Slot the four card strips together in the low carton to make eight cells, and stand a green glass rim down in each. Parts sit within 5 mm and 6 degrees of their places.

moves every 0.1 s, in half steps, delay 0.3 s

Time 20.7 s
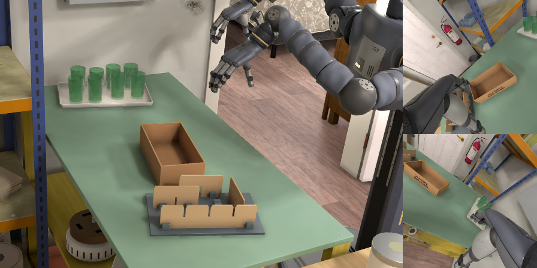C528 R542681764500600500406500467096t515488623i521606624m504606625r487607622l472604602e611615837 L537679662500600500594500533096t515512623i521394624m504394625r487393622l472396602e613661617

hold
B505500503
B517500512
B532501524
R490504492 L490506492 B545501535
L489508490 B554502540
L496504493 B556502541
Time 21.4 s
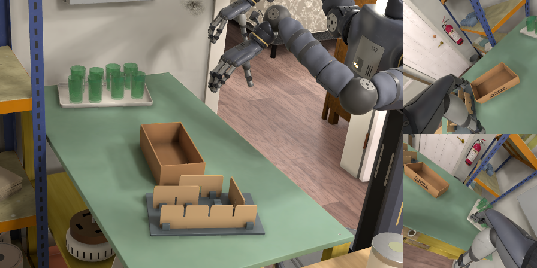C528 R536681758499600499407499464096t515488623i521606624m504606625r487607622l472604602e600615833 L534678656500600500593501537096t515512623i521394624m504394625r487393622l472396602e611661612

B553502539
B544501532
L505496505 B531501522
R505498505 B514500511
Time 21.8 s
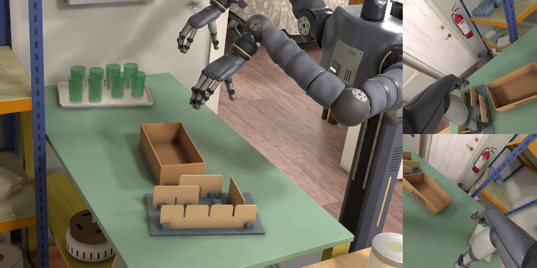C528 R510682731500600500412500453096t515488623i521606624m504606625r487607622l472604602e567614814 L521680629501600500588499547096t515512623i521394624m504394625r487393622l472396602e604661596

hold
L508492508
hold
L498502499
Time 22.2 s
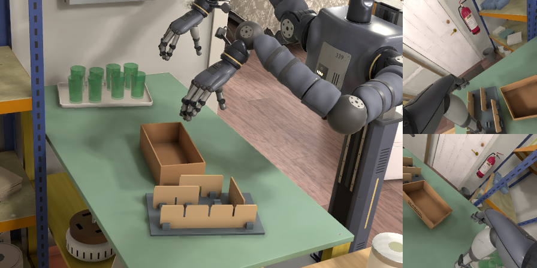C528 R502682721501600500414501449096t515488623i521606624m504606625r487607622l472604602e555614806 L517680619501600501586499551096t515512623i521394624m504394625r487393622l472396602e602661590

R495502497
hold
hold
hold
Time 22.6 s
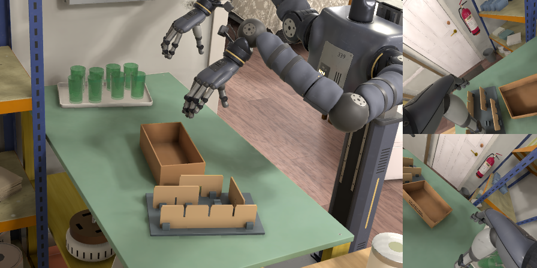C528 R503681722500600500414500449096t515488623i521606624m504606625r487607622l472604602e556614806 L518679621500600500586500551096t515512623i521394624m504394625r487393622l472396602e602661591

hold
Li501500500r500516501l500505502
Li502500500m501500500r500544493l502529507
Li502500500m502500500r502562465l506558491
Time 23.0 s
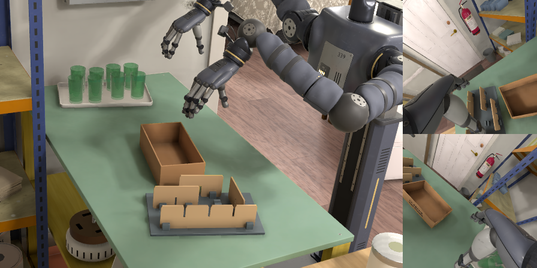C528 R503681722500600500414500449096t515488623i521606624m504606625r487607622l472604602e556615807 L518679621500600500586500551096t515512623i521394624m504394625r487393622l472396602e601661591

Lr503548448l507558463
Lr502519457l505532455
Lr501503481l501507467
hold
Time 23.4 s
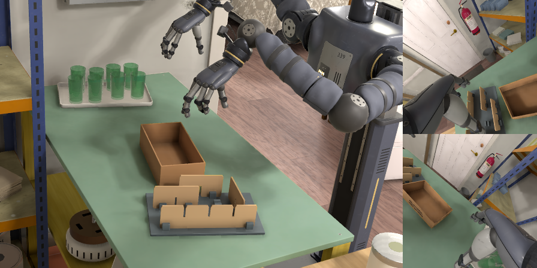C528 R503681722500600500414500449096t515488623i521606624m504606625r487607622l472604602e556615807 L518679621500600500586500551096t515512623i523395624m505394625r488451601l475443603e601661591

Lr500500498
Lr500500496l500500498
Ri501500500m501500500r500484501l500495502 Lr500500498
Ri502500500r500456492l502471507 Lr500500498
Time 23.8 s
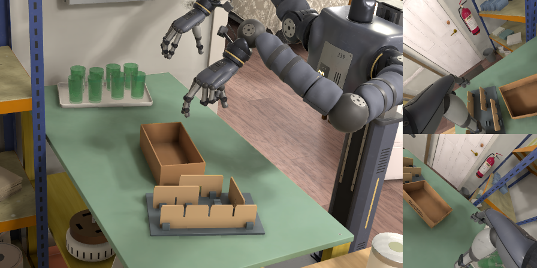C528 R503681722500600500414500449096t515488623i521606624m504606625r487607622l472604602e556615807 L518679620500600500586500551096t515512623i523394624m506394625r490460570l479461561e601661591

Ri502500500m502500500r502438465l506442491
Rr503453448l507442463
Rr502479458l505468455
Rl501493470
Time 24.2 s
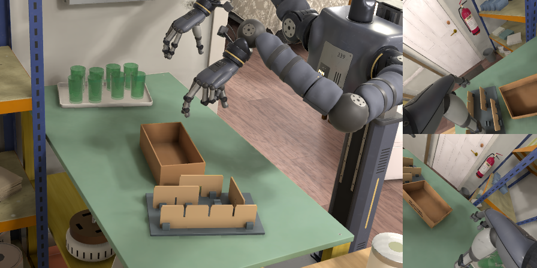C528 R503681722500600500414500449096t515488623i522605624m505606625r487574619l473585608e556615807 L518679621500600500586500551096t515512623i523394624m506394625r490460567l478461560e601661591

Rl500500490
Rr500500498l501500498
R499500502r500500498l501500498
R496500507498502500500r500500498
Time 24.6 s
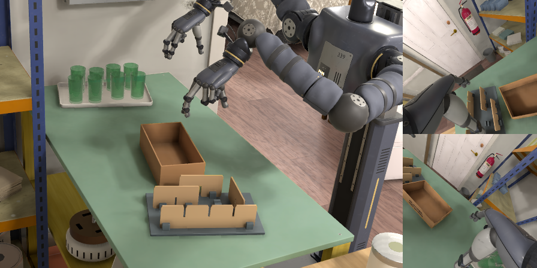C528 R503681722500600500414500449096t515488623i523606624m506606625r490540570l478539564e556615807 L518679621500600500586500551096t515512623i523394624m506394625r490460567l478461560e601661591

R493500514496504501500r500500498l500500498
R489502523496506501500l500500498e504528524
R485504531496508499500e503540530
R481508533493510498500r500501499e502552534
R480512536491510498500l500500499e503564538
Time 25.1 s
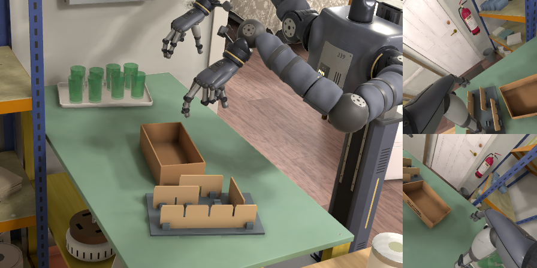C528 R502681724500600498413499451096t515488623i523606624m506606625r490539567l479539561e557618810 L518679620500600500586500551096t515512623i523394624m506394625r490460567l478461560e602661591

R480518534489510499500e501574537
R482526527489508497500e496584532
R485534516490506494500e487594524
R488542501490502494500e481604515
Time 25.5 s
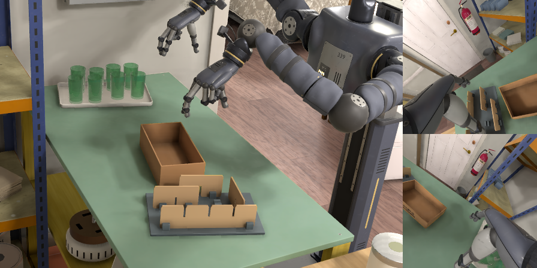C528 R498683731501600492410497457096t515488623i523606624m506606625r490540566l479539560e557632818 L518679620500600500586500551096t515512623i523394624m506394625r490460567l478461560e601661591

R492546483490498494500e471606501
R495544464492494494500e462606487
R501542444494490493500e451602469
R506538424495486495500e445596452
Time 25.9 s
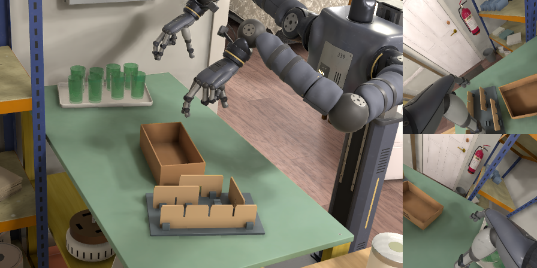C528 R495691733504599484408498460096t515488623i523606624m506606625r490540566l479539560e553653821 L518679621500600500586500551096t515512623i523394624m506394625r490460567l478461560e601661591

R510528409498480499500e439584437
R516520397500476500500e436570423
R522510389503474503500e436556415
R530502388504472509500e438538406
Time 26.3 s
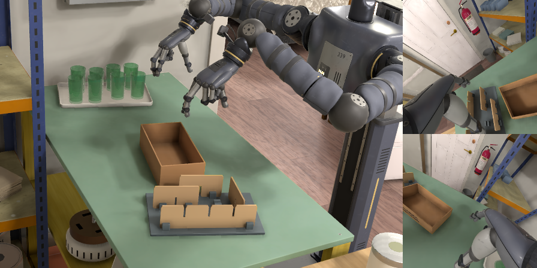C528 R495699722510598480411499454096t515488623i523606624m506606625r490540566l479539560e545669815 L518679621500600500586500551096t515512623i523394624m506394625r490460567l478461560e601661591

R535492390507472511500e442522405
R536486396510474514500e445504404
R538480404510474516500e454498404
R539478416508476517500e464492412
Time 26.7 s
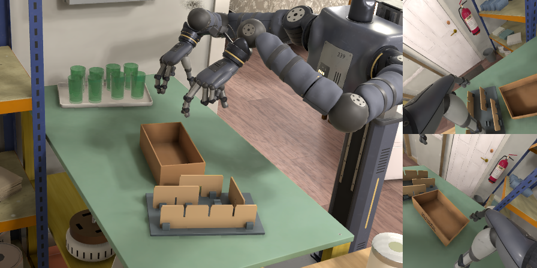C528 R501702696510598485424498436096t515488623i523606624m506606625r490540566l479539560e528683791 L518679621500600500586500551096t515512623i523394624m506394625r490460567l478461560e601661591

R538480427508480517500e471482423
R533480440508482517500e477478432
R527482452508486515500e482480445
R522486464507488511500e488484458
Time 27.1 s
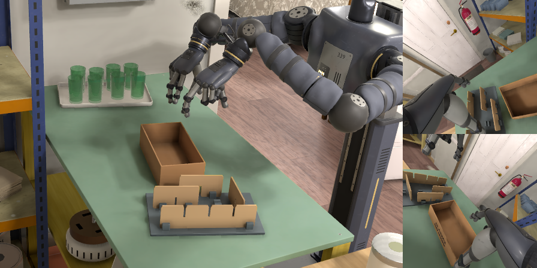C528 R508698676500600493437495422096t515488623i523606624m506606625r490540566l479539560e519680772 L518679620500600500586500551096t515512623i523394624m506394625r490460567l478461560e601661591

R517490475504492509500e492488469
R509494485501496506500e496492483
hold
hold
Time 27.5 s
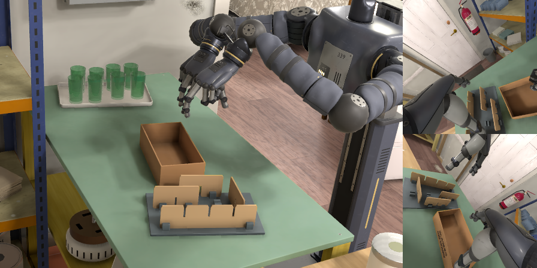C528 R513694667491600499446494416096t515488623i523606624m506606625r490540566l479539560e517677762 L518679620500600500586500551096t515512623i523394624m506394625r490460567l478461560e601661591

hold
R508506473500494502500 L506492474
R515514443501486504500t500504501i500493501m500496500 L511484444
R520522415501480504500t500512501i500485501m500488500 L518478413
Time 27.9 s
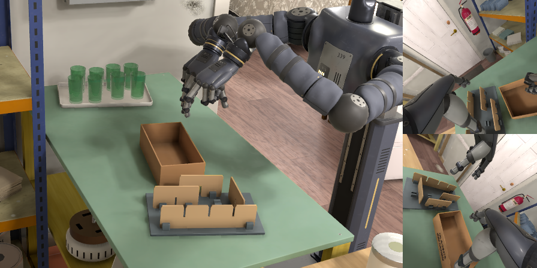C528 R514694666489599499447493416096t515488623i523606624m506606625r490540566l479539560e516676761 L518679621500600500586500551096t515512623i523394624m506394625r490460567l478461560e601661591

R523528400499476506500i501486501m500488500 L522474396
R523530393499474506500t500513500i501489500m500488500 L520470390
R523530393499474506500t500512500i500489500m500488500 L521470394e543486473
R524530395499474506500t500513500i500489500m500488500 L521470394e542480477
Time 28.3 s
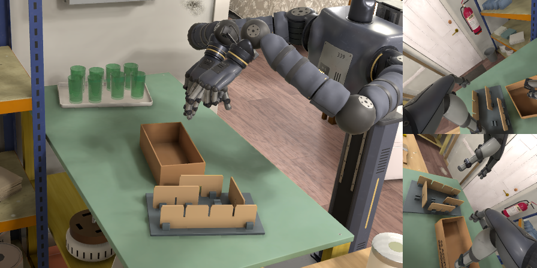C528 R517697652487599498457493410086t515496624i523594626m506598625r490540566l479539560e516679747 L521676607500600500586500551096t515512623i523394624m506394625r490460567l478461560e609660585

R524530395499472506500t500513500i500489500m500488500 L521472394
R523530393499472506500t500512500i500488500m500488500 L521472392
R523528391499474506500t500510500i500488500m500488500 L521468392
R523528393499474506500t500509500i500488500m500488500 L521470394
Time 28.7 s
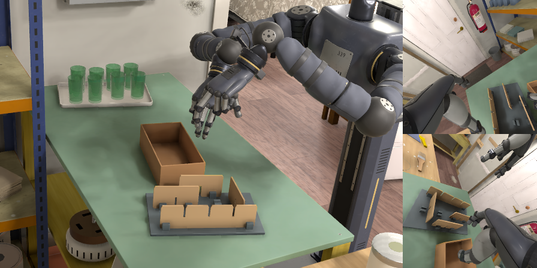C528 R521703632484599496473492404060t515509624i524582626m506585625r490540566l479539560e519679733 L525670587500600500586500551096t515512623i523394624m506394625r490460567l478461560e616658581

R523528393498474507500t500509500i500494500m500489500 L520470396
R523530393498474507500t500508500i500496500m500495500e546480412 L517474409
R522532398499474506500t500503500m500497500e551462413 L513480429
R518532413499478506500t500499500e553462423 L508488459
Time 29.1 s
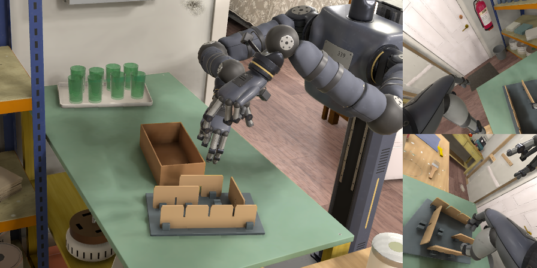C528 R527710606480598493496492400029t515523624i524566626m506568626r490540566l479539560e529680709 L530663561500600501586499551096t515512623i523394624m506394625r490460567l478461560e620653579

R512534431497484505500t500504499i499497499m500496499r500500499l500500499e553474438 L502494485
R505534462497490503500t500502500i500500499m500499500r501500500l501500500 L500498500
R499528488t500504499i500498499m500498499r500500499
R496518501t500500501i500501500m500501500r500500501
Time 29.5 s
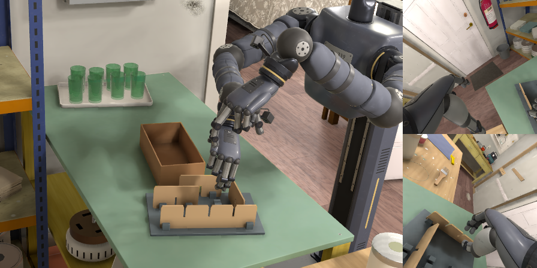C528 R532718586477597490514493401021t515528624i524563626m506564626r490540566l478539560e540673692 L532660547500600501586499551096t515512623i523394624m506394625r490460567l478461560e619651580

hold
hold
hold
R499506502
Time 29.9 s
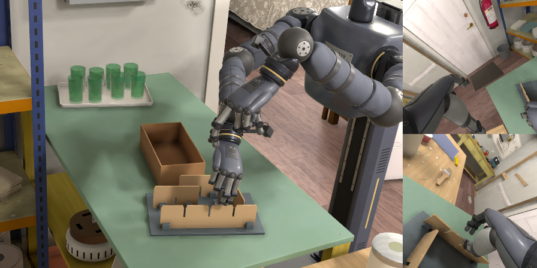C528 R532722582477597488517492402016t515531624i524562625m506562625r490540566l479539560e542674690 L532659548500600500586500551096t515512623i523394624m506394625r490460567l478461560e619651580

R497514505
R499532504
R500544502t500506499i500497500m500497500
R500534502t500507499m500496500
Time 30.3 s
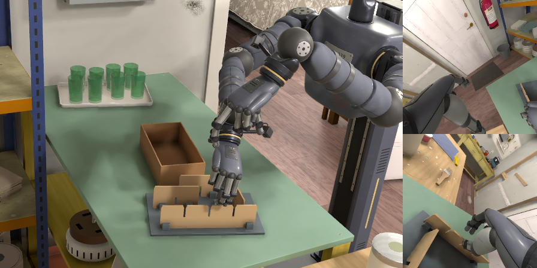C528 R532724583477597488516492402018t515530625i523563625m506563625r490540566l479539560e542675691 L532659547500600500586500551096t515512623i523394624m506394625r490460567l478461560e619651580

R500514500i500496500m500496500
Rt500504500i500496500m500496500
Rt500503500i500496500m500496500
Rt500503500i500496500m500495500
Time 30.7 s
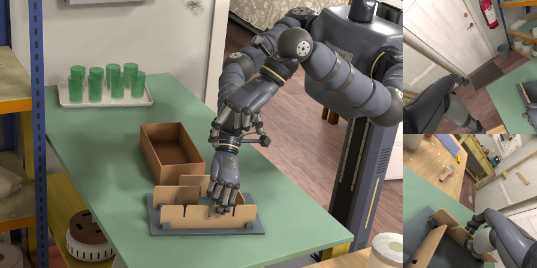C528 R531730583477597488516492402010t515535624i523560625m506560625r490540566l479539560e543679691 L532659547500600500586500551096t515512623i523394624m506394625r490460567l478461560e619651580

R500496500t500504500i500496500m500495500
R500480502t500499500i500496500m501500500
R500460502m500501500
R498430500t500506498i500499499m500497498r500500499l500500499
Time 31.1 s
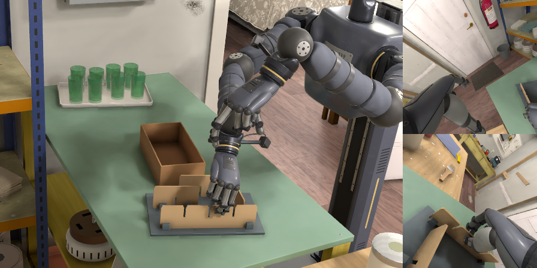C528 R531731583477597488516492402002t515538624i523556625m506555625r490540566l479539560e543679691 L532659548500600500586500551096t515512623i523394624m506394625r490460567l478461560e619651580

R499410502500502500500t501513496i499497499m499494498r500500497l500500498e482438502
R496408509500506500500t502517494i499496498m499492496l500500497e477428508
R491422521502512500500t501515495i499494498r500500497
R483452541502522500500i498493497m500493497r500500497l501501497
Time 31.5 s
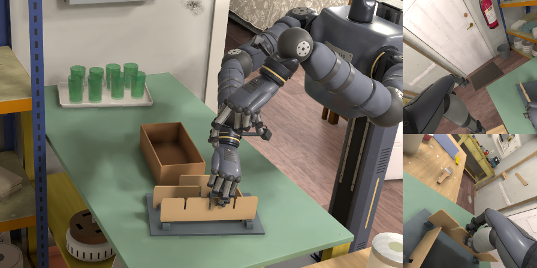C528 R531720583477597488516492402001t515538624i524554625m506555625r490540566l479539559e540671692 L532659547500600500586500551096t515512623i523394624m506394625r490460567l478461560e619651580

R477478555500532500500t501513495r500500497
R471494565500538500500r500500497l501501498
R470498569500538500500r500500497l500500498
R470500569500540500500
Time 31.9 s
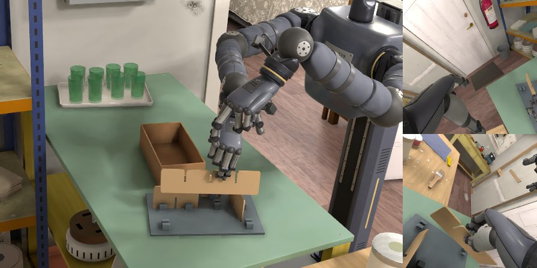C528 R529706590475597492504493400000t515540624i523555625m506554625r490540562l479539556e533662699 L532659547500600500586500551096t515512623i523394624m506394625r490460567l478461560e619651580

R469500567500540500500r500501497l500500498
R471500567500540498500
R469500567501540498500
R469500567502540500500r499501499l500501499
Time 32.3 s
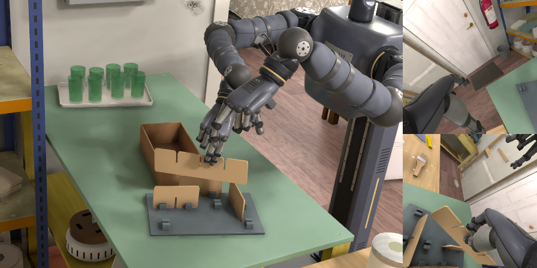C528 R522706604474596499475492404000t515540624i523554625m507554625r491540559l479540553e526660709 L532659548500600500586500551096t515512623i523394624m506394625r490460567l478461560e619651580

R469500567502540500500
R470500569502540500500
R470500569502538500500r500502499l500501499
R469500567502538500500e488492534
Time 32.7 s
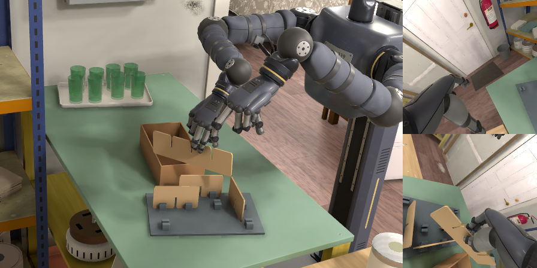C528 R515706619475597506448492415000t515540624i523554625m507554625r490541557l479540552e521660717 L532659548500600500586500551096t515512623i523394624m506394625r490460567l478461560e619651580

R469500567500540500500e490488527
R469498567500540502500
R469498567502538501500
R469500567502538500500e493486529
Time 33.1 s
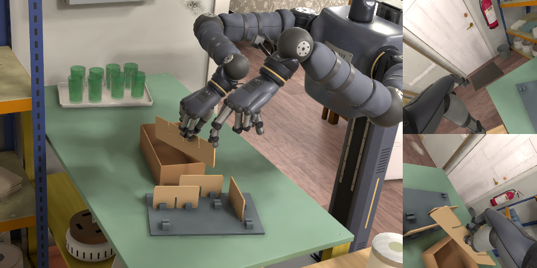C528 R509706634478597513425492434000t515540624i523554625m507554625r490543556l478542551e519658725 L532659548500600500586500551096t515512623i523394624m506394625r490460567l478461560e619651580

R469504565502538500500 Le504496499
R477514549502528500500
R488524528500516500500
R495524514500508500500
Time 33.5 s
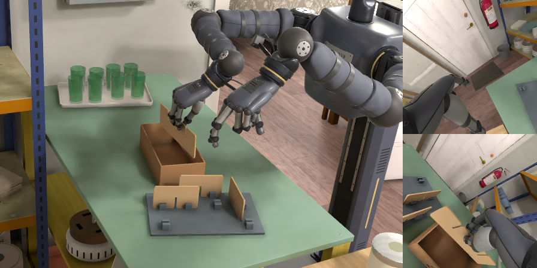C528 R502706649483597519410492458000t515540624i523554625m507554625r490543556l478542551e517657731 L532660548500600500586500551096t515512623i523394624m506394625r490460567l478461560e619650580

R499514502
hold
hold
hold
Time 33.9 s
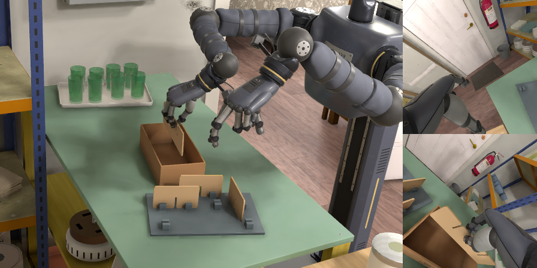C528 R500710655485597521405492469000t515540624i523554625m507554625r490543556l478542551e516659733 L532659548500600500586500551096t515512623i523394624m506394625r490460567l478461560e620650580

hold
R502506501504496501500
R504514501509492504500
R504522501509492504500
R502526500507494504500
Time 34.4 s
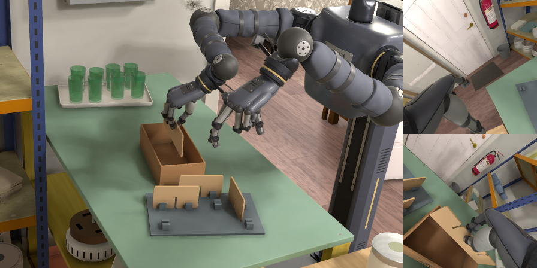C528 R500710655485597521405492468000t515540624i523554625m507554625r490543556l478542551e516659732 L532659548500600500586500551096t515512623i523394624m506394625r490460567l478461560e620650580

R502532500
R502536500t500513495
R500546502
R500554502
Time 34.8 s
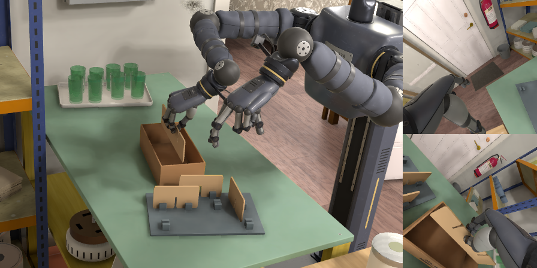C528 R500715655481595526407492463000t515540624i523554625m507554625r490543556l478542551e517661731 L532659548500600500586500551096t515512623i523394624m506394625r490460567l478461560e620650580

R500554500
R500546500
R500532500
R500518500e501500496
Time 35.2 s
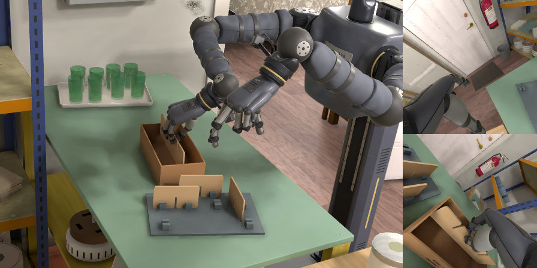C528 R500725655481595526407492463000t515540624i523554625m507554625r490543556l478542551e517667730 L532659548500600500586500551096t515512623i523394624m506394625r490460567l478461560e620650580

Re500494498
R500500500t500510497i500495498m499495497
Rt500503499i500498499m500498499
R500502502t500499500i500501500m500501500
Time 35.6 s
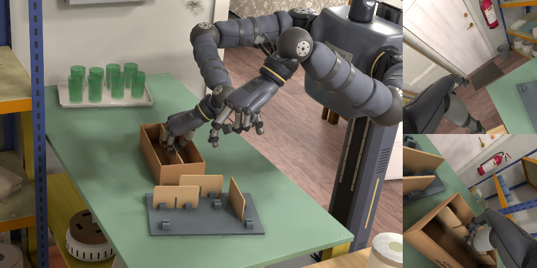C528 R500732655481595526407491463000t515540624i523554625m507554625r490543556l478542551e518669729 L532659548500600500586500551096t515512623i523394624m506394625r490460567l478461560e620650580

Rt500498500i500502500m500502500
Rt500497500i500504500m500504500
Rt500496500i500504500m500504500
Rt500493500i500506500m500507500r500498504l500498504
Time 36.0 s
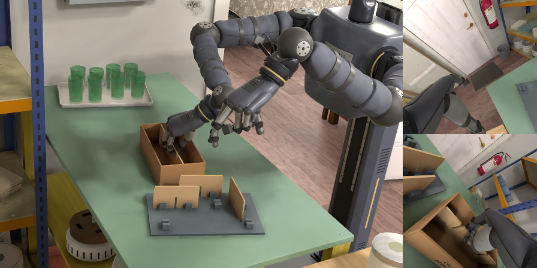C528 R500732655481595526407491463002t515538624i523555625m507555625r490543556l478542551e518669729 L532659548500600500586500551096t515512623i523394624m506394625r490460567l478461560e620650580

Rr500499503l500499503
Ri500503500m500504500r500498507l501498506
Rr500500504
Rr500500504l500500503
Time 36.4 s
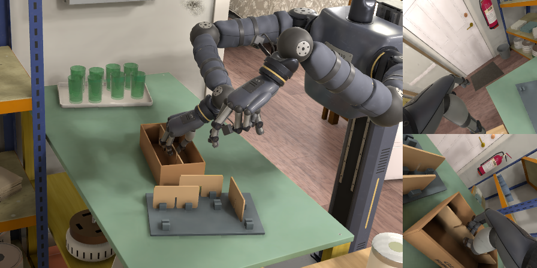C528 R500732655481595526407492463013t515533624i523561625m506561625r490542558l478540553e518669729 L532659548500600500586500551096t515512623i523394624m506394625r490460567l478461560e620650580

R500496500r500500502l500500502
R500486500r500500502l500500502
R500470500
R500444500r500499501
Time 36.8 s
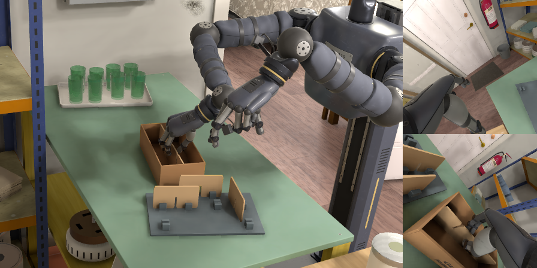C528 R500732655481595526407492463018t515530624i523563625m506563625r490541563l478540557e518669729 L532659548500600500586500551096t515512623i523394624m506394625r490460567l478461560e620650580

R505426495498500499500r500499501
R522436474491502498500
R545460450484504496500e510488465
R561482431480504493500e516500449
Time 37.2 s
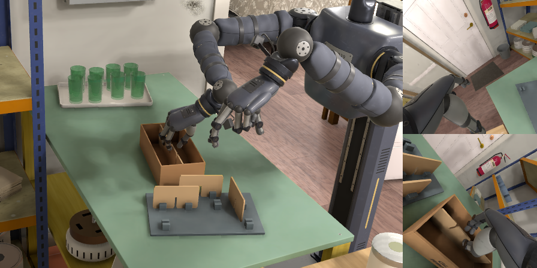C528 R500723655481595526407491463018t515530624i523563625m506563625r490541565l478539559e517664730 L532659548500600500586500551096t515512623i523394624m506394625r490460567l478461560e620650580

R569496421475504492500e520512446
R574504418473504490500e524520440
R573502420473506490500e528522439
R573502420473506490500e530524445 L500498502
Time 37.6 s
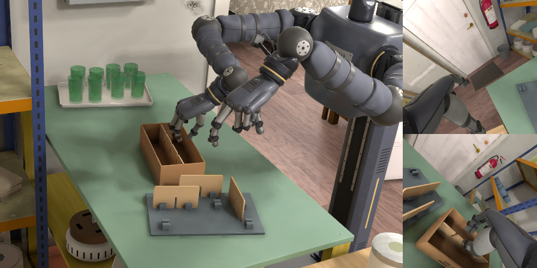C528 R508715645484597517406491466018t515530624i523563625m506563625r490540565l478539559e519663724 L532659548500600500586500551096t515512623i523394624m506394625r490460567l478461560e620650580

R573502420473504492500e532522447
R575502420473504492500e538524443
R571504421473506492500e540522445
R561512431475506492500e538524454
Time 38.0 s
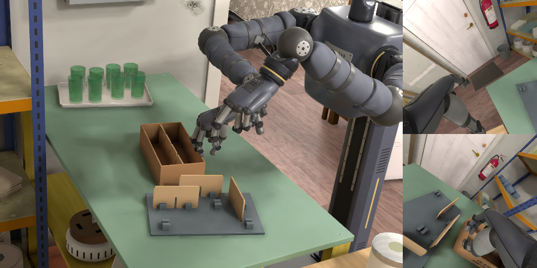C528 R527716625493600495404491472018t515530624i523563625m506563625r490540565l478539559e527669709 L532659548500600500586500551096t515512623i523394624m506394625r490460567l478461560e620650580

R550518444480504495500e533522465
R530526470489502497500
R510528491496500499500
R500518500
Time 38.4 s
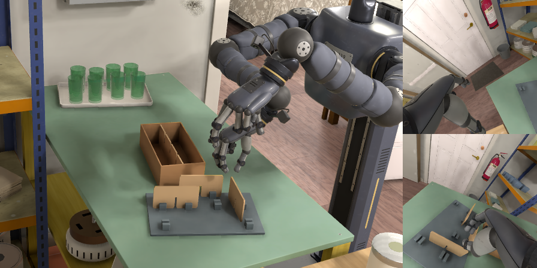C528 R541718608498597477403492477018t515530624i523563625m506563625r490540565l478539559e535674698 L532659547500600500586500551096t515512623i523394624m506394625r490460567l478461560e620650580

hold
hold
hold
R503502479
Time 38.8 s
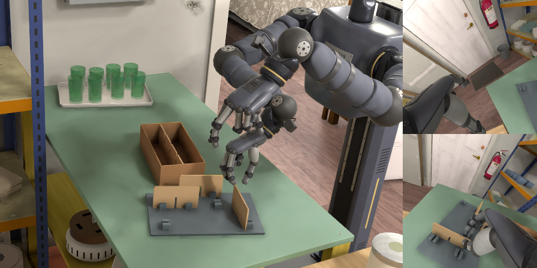C528 R544723605498597474403492478018t515530624i523563625m506563625r490540565l478539559e536676697 L532659548500600500586500551096t515512623i523394624m506394625r490460567l478461560e620650580

R508506457
R509514454
R508522465
R504530483
